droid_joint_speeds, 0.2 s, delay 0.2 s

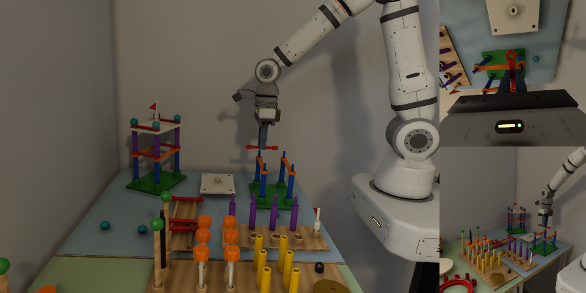R joints 15 12 123 1 45 -16, 454 -102 153, 0 1 -100, 2 -100 -1, 11. Torso joints 404. Camera 585 856 433, 0 -96 -29, -100 -1 4

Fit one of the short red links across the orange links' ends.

[0.04, -0.01, 0.09, -0.03, -0.11, -0.06, 1.00, 0.000]
